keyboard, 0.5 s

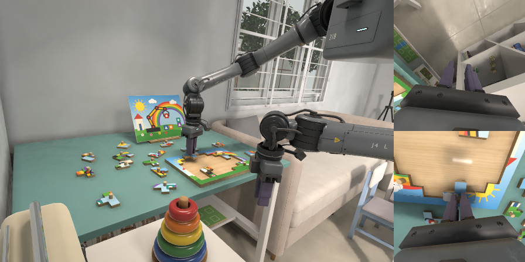R 2 362 938, 0 100 0, -59 0 -81, 11. L 208 335 549, 0 100 0, -3 0 -100, 28. Base. Camera 408, 2 27 96, 100 -8 0

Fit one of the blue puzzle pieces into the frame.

R> d1 f7 w1 e1 x11
